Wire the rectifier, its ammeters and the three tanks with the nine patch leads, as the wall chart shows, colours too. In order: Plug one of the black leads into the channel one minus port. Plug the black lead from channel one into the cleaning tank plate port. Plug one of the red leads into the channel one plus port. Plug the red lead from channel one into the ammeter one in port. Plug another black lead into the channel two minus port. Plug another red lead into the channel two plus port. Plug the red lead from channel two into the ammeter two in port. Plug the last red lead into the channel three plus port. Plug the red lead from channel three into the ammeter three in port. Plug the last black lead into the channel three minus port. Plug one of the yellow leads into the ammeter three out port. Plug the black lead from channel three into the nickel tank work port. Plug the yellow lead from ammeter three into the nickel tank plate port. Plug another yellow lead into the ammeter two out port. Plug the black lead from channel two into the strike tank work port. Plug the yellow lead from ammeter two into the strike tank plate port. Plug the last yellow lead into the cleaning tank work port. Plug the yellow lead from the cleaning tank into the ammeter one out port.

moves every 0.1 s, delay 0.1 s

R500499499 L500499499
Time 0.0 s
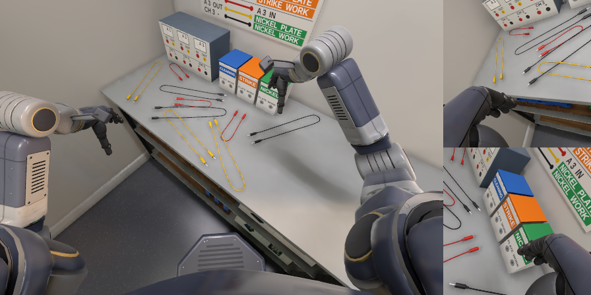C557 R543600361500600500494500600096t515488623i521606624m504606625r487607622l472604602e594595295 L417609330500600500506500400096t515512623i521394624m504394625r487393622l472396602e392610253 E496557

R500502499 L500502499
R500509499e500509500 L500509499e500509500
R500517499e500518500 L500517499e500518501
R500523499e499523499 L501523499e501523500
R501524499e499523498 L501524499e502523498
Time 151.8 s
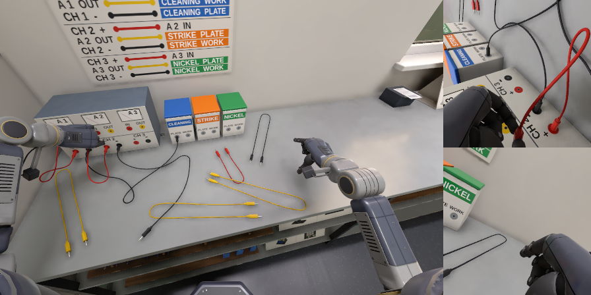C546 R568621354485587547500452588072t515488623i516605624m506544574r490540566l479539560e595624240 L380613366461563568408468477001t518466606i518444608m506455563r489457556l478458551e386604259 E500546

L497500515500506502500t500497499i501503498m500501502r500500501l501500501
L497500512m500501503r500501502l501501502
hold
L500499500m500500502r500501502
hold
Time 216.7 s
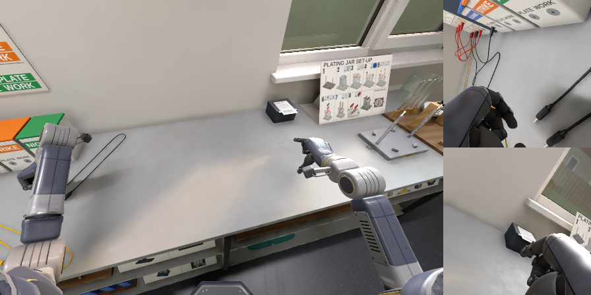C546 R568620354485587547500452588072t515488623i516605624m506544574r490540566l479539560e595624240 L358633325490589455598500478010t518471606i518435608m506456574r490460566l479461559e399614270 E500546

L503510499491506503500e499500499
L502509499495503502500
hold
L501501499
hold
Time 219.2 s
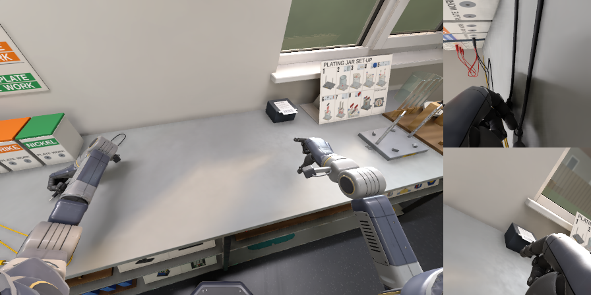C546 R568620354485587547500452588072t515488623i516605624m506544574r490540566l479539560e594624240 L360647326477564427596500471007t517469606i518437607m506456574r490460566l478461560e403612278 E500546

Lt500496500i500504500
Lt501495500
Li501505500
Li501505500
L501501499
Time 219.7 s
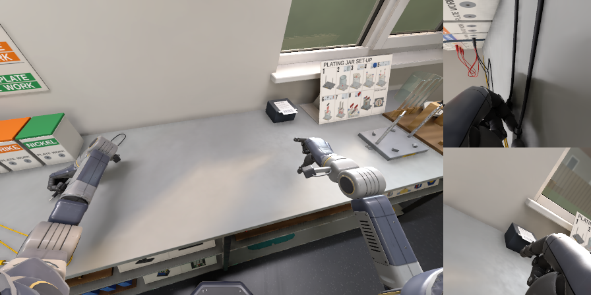C546 R568620354485587547500452588072t515488623i516605624m506544574r490540566l479539560e595624240 L359647327477564427596500471002t517465606i518440608m506456574r490460566l478461560e403612278 E500546

Lt500502499i500501499
Lt500499498i500503498m500500498r500500498l501500498
Lt501496497i501505497m500500497r500500497
Lm500500497l501500497
Lt501495498i501505498m500500497r500500497l501500497
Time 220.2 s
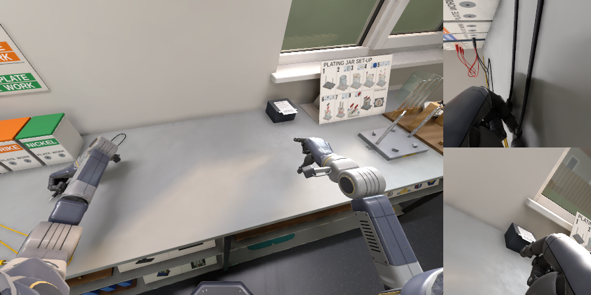C546 R568620354485587547500452588072t515488623i516605624m506544574r490540566l479539560e595624240 L360647327477564427596500471001t518465605i519442607m507456572r490460564l479461558e403612278 E500546

Lm500500497r500500497
Lm500500497l500500498
Li501506498m500500497r500500497l500500498
L501500499
L500496499m500500497r500499497l500499498
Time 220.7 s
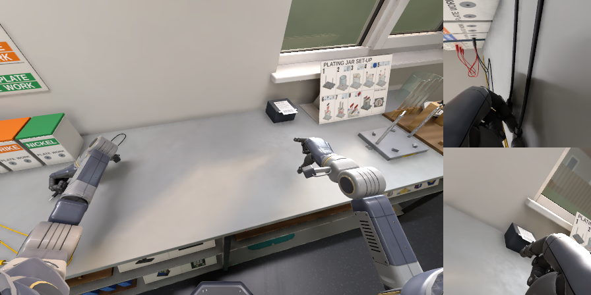C546 R568620354485587547500452588072t515488623i516605624m506544574r490540566l479539560e595624240 L360647327477564427596500471000t518465605i519442607m507456567r490460560l479461554e403612278 E500546

L500492498
L499486497t500497499i500504498m500500497l500499498
L499482495t500498500i500502499m500499499r499499499l500499499
L499479494500502500500r499499500l500499500
L498479493500505499500m500500502r500499501l500500501
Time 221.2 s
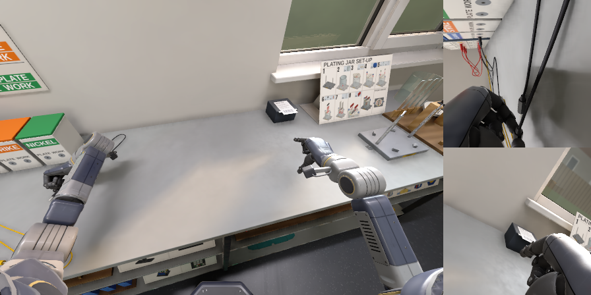C546 R568620354485587547500452588072t515488623i516605624m506544574r490540566l479539560e595624240 L359640325477564427595500470001t518465606i518443608m507456564r490459557l478459552e401611277 E500546

L498481493499510498500e490500485
L499482493499515498500e490502480
L500483493499519497500e491505477
L499484493498521497500
L498483493497523497500
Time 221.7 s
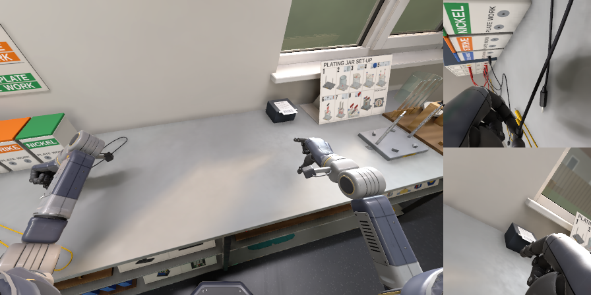C546 R568620354485587547500452588072t515488623i516605624m506544574r490540566l479539560e595624240 L358630322461564434584496446001t518465606i518442608m507456566r490458558l478459553e396612268 E500546

L499482493497524497500
L499483492497524497500m500500501r500500501l501500501
L498484492497523497500t500498499
L498484493498520498500e494498477
L499485493498516499500
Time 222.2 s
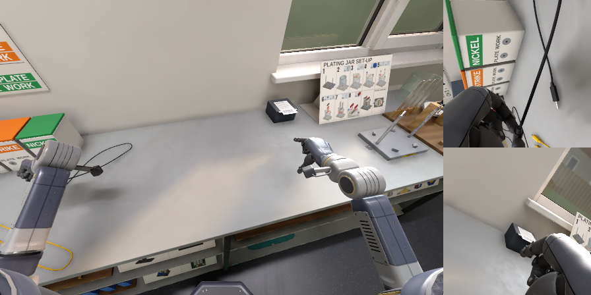C546 R568620354485587547500452588072t515488623i516605624m506544574r490540566l479539560e595624240 L356621320439564454551488415001t518465606i518442608m507456566r490458559l479459554e393615252 E500546

L499487494498511499500
L499489495499506499500
L499493496
hold
L500499499500500500500
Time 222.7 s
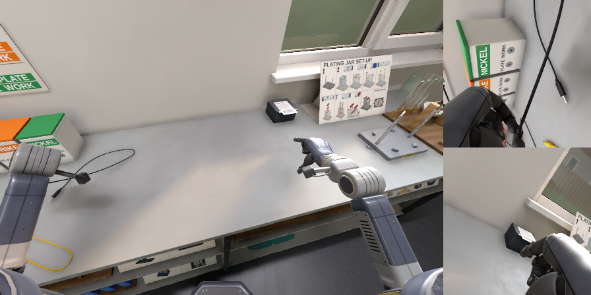C546 R568620354485587547500452588072t515488623i516605624m506544574r490540566l479539560e595624240 L355616318433564462538485409001t518465606i518442608m507456567r490458559l479459554e391614246 E500546

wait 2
B499505500
B497512500
B494521500
B492529500
B490537500
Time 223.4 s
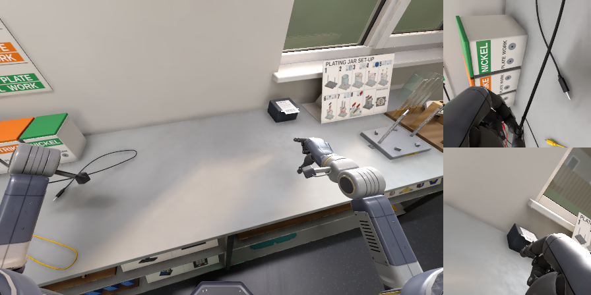C546 R567621354485587547501452588072t515488623i516605624m506544574r490540566l479539560e592624239 L355615317433563462538485409001t518465606i518442608m507456567r490458559l479459554e388614245 E500546

B488544500
B486550500
B485555501
B484559501
B484563500
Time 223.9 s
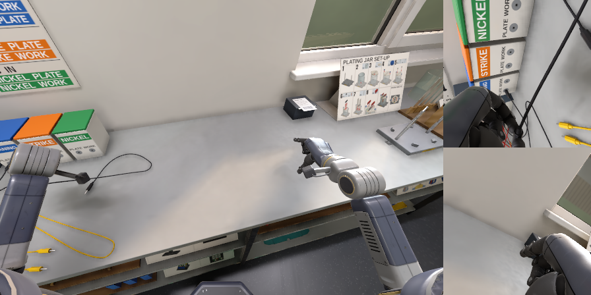C546 R568620354485587547501452588072t515488623i516605624m506544574r490540566l479539560e594624240 L355615318433564462538485409001t518465606i518442608m507456567r490458559l479459554e391614246 E500546

B483565500
B482565500
B482565500
B483564501
B484561501
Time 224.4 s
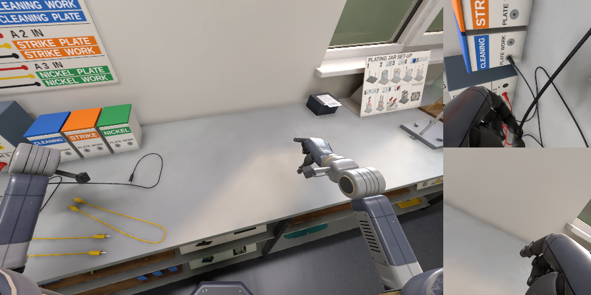C546 R568620355485587547500452588072t515488623i516605624m506544574r490540566l479539560e591624239 L355616318433564462538485409001t518465606i518442608m507456567r490458559l479459554e388614245 E500546

B485557500
B486552500
B487547500
B489541500
B491533500
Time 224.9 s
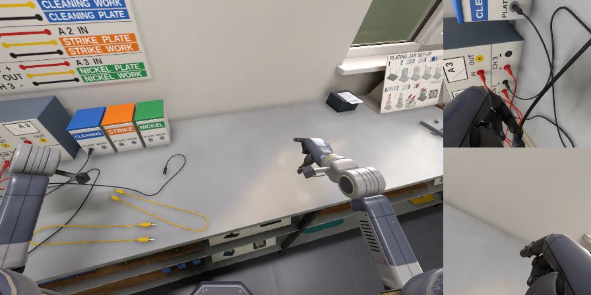C546 R568620355485587547500452588072t515488623i516605624m506544574r490540566l479539560e595624240 L355616318433564462538485409001t518465606i518442608m507456567r490458559l479459554e392614246 E500546

B493525500
B495517500
B498509500
hold
hold
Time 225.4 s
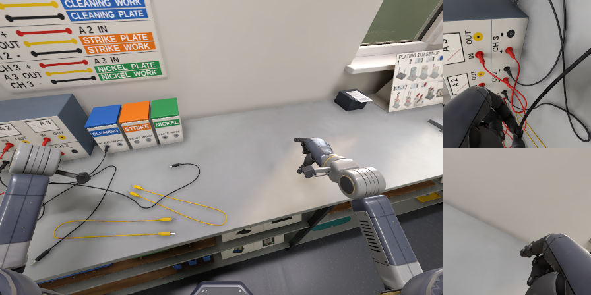C546 R568620355485587547500452588072t515488623i516605624m506544574r490540566l479539560e596624240 L356616318433564462538485409001t518465606i518442608m507456567r490458559l479459554e392614247 E500546

hold
hold
hold
hold
L503503496499505499500
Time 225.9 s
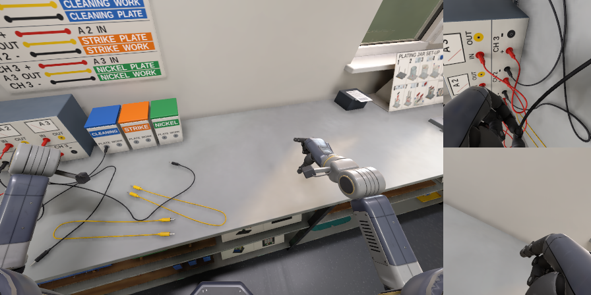C546 R568620354485587547500452588072t515488623i516605624m506544574r490540566l479539560e595624240 L355616318433564462538485409001t518465606i518442608m507456567r490458559l479459554e391614246 E500546

L505507493497510499500
L505511494494516498500
L505515499492522498500
L503515506491526498500
L500512513490528499500t500497498i501503498e494492487
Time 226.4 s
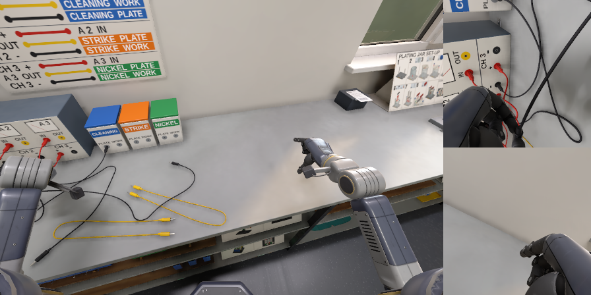C546 R568620355485587547500452588072t515488623i516605624m506544574r490540566l479539560e595624240 L357622317426562476510475404001t518465606i518442608m507456567r490458559l479459554e394616237 E500546

L499509516490529500500t500496498i501504498m500500499r499500499l500500499e488487491
L498508517490529501500m500499498r499499498l500499498e487486494
L498507518490529502500t500495498i501505498m500500497
R501499499 L497505518491529503500m500499498r500499498l500499498
L497505519492529504500m500500498
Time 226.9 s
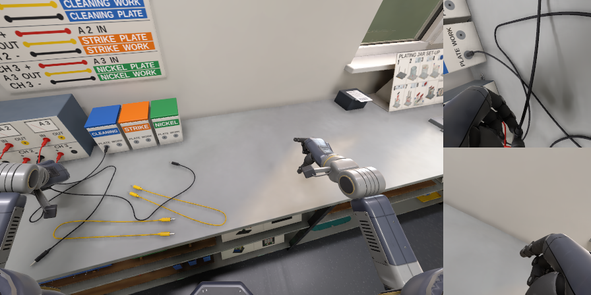C546 R568620355485587547500452588072t515488623i516605624m506544574r490540566l479539560e595624240 L356626327420559504464457417001t518465606i519443608m507455565r490457558l479458552e388610234 E500546

L497505520492529506500t501494497i501506497r500500498
L497505521492529507500
L496505523493528507500
L496505526494527508500
L495506528495526508500
